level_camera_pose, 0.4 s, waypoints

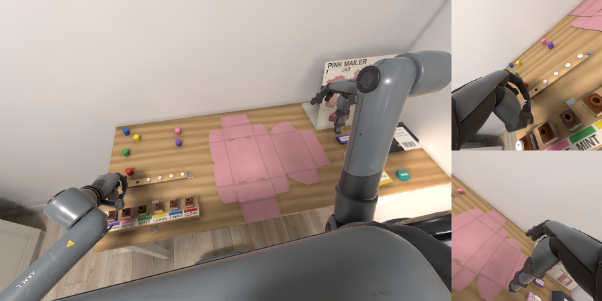R 291 391 387, 0 100 0, -21 0 98, 96, tips 17 -13 122, 29 106 123, 6 107 125, -18 107 121. L -352 618 236, 0 100 1, 18 1 -98, 2, tips 17 -31 107, 25 -56 109, 6 -44 64, -13 -42 57. Base. Camera 712, 0 83 55, 100 0 0
R573598347500600500479500598096t500500500i500500500m500500500r500500500 L412654309500600501518501402002t500500500i500500500m500500500r500500500 B500500500

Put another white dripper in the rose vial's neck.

L413656297500600500518500402000t501494498i500505497m500499500
